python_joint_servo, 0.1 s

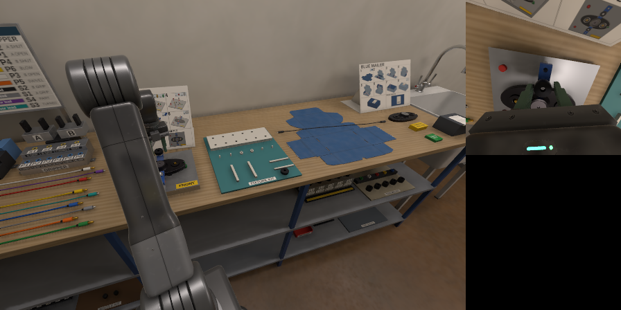R joints -1 46 64 0 70 -4, 659 -59 92, 0 0 -100, 8 -100 0, 43. Torso joints 454. Camera -91 -38 627, 69 -35 -63, -45 -89 0
arm.servo_j([-0.010, 0.807, 1.117, 0.001, 1.218, -0.067])
arm.gripper.move(0.043)
torso.move(0.454)

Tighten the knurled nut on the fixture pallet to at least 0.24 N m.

arm.servo_j([-0.011, 0.808, 1.115, 0.000, 1.220, -0.580])
